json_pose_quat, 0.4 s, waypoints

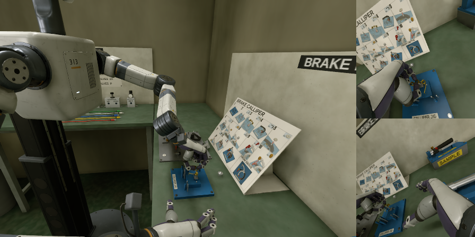R 538 -264 84, 18 91 -36, 98 -20 0, 96, tips 15 -12 123, 21 106 124, 4 106 125, -13 107 122, -28 104 102. L 562 -80 63, 7 -15 -99, -92 -40 0, 1, tips 17 -34 106, 19 -56 108, 7 -44 65, -10 -42 58, -21 -41 52. Base. Camera 520 -575 474, -6 93 -37, 100 8 2
{"right": {"position": [0.538, -0.264, 0.084], "rotation": [0.357, -0.638, -0.524, -0.436], "gripper": 0.096, "thumb": [0.015, -0.012, 0.123], "index": [0.021, 0.106, 0.124], "middle": [0.004, 0.106, 0.125], "ring": [-0.013, 0.107, 0.122], "little": [-0.028, 0.104, 0.102]}, "left": {"position": [0.562, -0.080, 0.063], "rotation": [0.045, 0.833, -0.546, 0.069], "gripper": 0.001, "thumb": [0.017, -0.034, 0.106], "index": [0.019, -0.056, 0.108], "middle": [0.007, -0.044, 0.065], "ring": [-0.010, -0.042, 0.058], "little": [-0.021, -0.041, 0.052]}, "base": [0.000, 0.000, 0.000]}

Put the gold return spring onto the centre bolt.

{"left": {"position": [0.563, -0.079, 0.062], "rotation": [0.046, 0.843, -0.532, 0.073], "gripper": 0.000, "thumb": [0.019, -0.037, 0.104], "index": [0.020, -0.053, 0.106], "ring": [-0.011, -0.042, 0.057], "little": [-0.021, -0.041, 0.053]}}
